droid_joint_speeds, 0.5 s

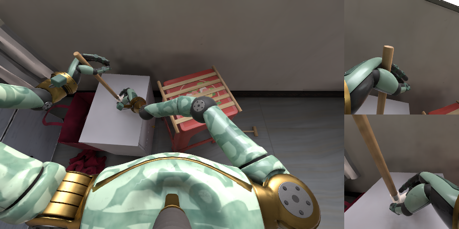R joints 80 -21 54 61 9 35 -3, 426 235 432, 7 82 -57, 100 -8 0, 19, tips 13 17 104, 13 61 105, 5 36 62. L joints 155 28 -25 122 -72 56 84, 440 216 621, 38 -82 -43, -92 -35 -16, 6, tips 13 -30 105, 18 -48 105, 3 -48 105. Torso joints 248. Head 0 66. Camera 114 3 965, 40 0 -92, 0 -100 0

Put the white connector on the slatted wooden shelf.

[-0.05, -0.01, 0.04, -0.05, -0.01, -0.01, -0.07, 0.84, 0.001, 0.011, 0.000, 0.000, -0.008, 0.000, 0.000, 0.000, 0.000, 0.00, 0.00, 0.00, 0.00, 0.00, 0.00, 0.00, 0.92, 0.000, 0.000, 0.000, 0.000, 0.000, 0.000, 0.000, 0.000, 0.000, -0.001, 0.00, 0.00]
